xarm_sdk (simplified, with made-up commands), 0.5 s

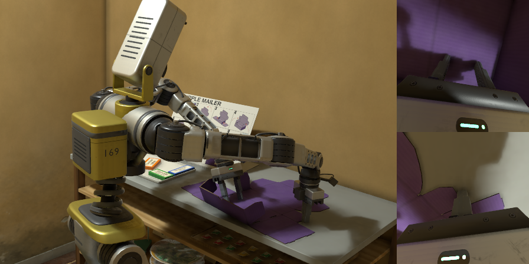R 568 -246 13, 1 -1 -100, -19 -98 0, 0. L 449 0 18, 3 -43 -90, -100 -7 0, 55. Base. Camera -667 -1367 768, 55 79 -28, 83 -56 5
right.set_servo_cartesian([568.1, -245.8, 13.3, 179.8, -0.4, -11.1])
right.set_gripper_position(0)
left.set_servo_cartesian([449.4, -0.2, 17.7, -179.9, -25.5, -85.9])
left.set_gripper_position(426)
base.move(0.0, 0.0, 0.0)

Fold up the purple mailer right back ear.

right.set_servo_cartesian([567.6, -236.8, 31.7, 180.1, -0.2, -10.9])
right.set_gripper_position(2)
left.set_servo_cartesian([449.3, -0.5, 5.9, -179.8, -25.2, -85.9])
base.move(0.0, 0.1, 0.0)
